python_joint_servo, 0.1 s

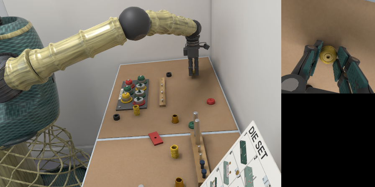R joints 107 6 54 66 -59 -69 69, 902 67 38, 0 0 -100, -36 -93 0, 35. Torso joints 532. Base. Camera 448 -1187 676, 10 87 -49, 97 -19 -13
arm.servo_j([1.865, 0.109, 0.947, 1.145, -1.024, -1.197, 1.199])
arm.gripper.move(0.035)
torso.move(0.532)
base.move(0.000, 0.000, 0.000)

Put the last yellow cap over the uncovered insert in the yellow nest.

arm.servo_j([1.934, 0.156, 0.936, 1.306, -1.029, -1.161, 1.263])
arm.gripper.move(0.029)
base.move(0.000, 0.000, 0.001)
